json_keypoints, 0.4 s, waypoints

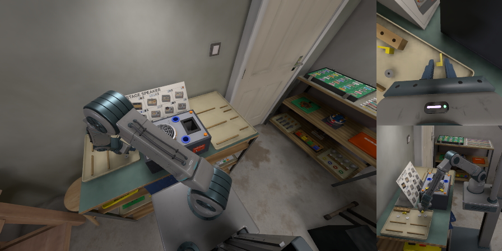R 514 278 882, 25 -35 -90, -81 -58 0, 26. Base. Camera -7 118 1599, 58 -27 -77, -42 -91 0
{"arm": {"points": [484.7, 320.0, 990.7, 533.0, 291.1, 882.3, 495.5, 264.2, 882.5]}, "base": [0.0, 0.0, 0.000]}

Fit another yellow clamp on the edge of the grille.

{"arm": {"points": [484.5, 320.5, 987.4, 522.3, 284.2, 878.9, 505.9, 272.5, 879.0]}}
